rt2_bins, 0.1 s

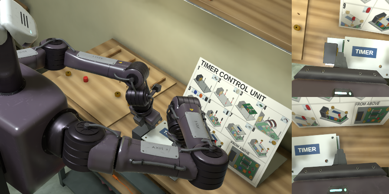R 505 -270 101, 32 -5 -94, -11 -99 2, 0. L 525 -90 101, 32 -2 -95, -10 -100 -1, 0. Base. Camera -430 -803 1307, 59 46 -66, 61 -79 0

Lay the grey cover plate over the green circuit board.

0 128 128 124 128 128 128 255 128 128 125 128 128 128 255 128 128 128
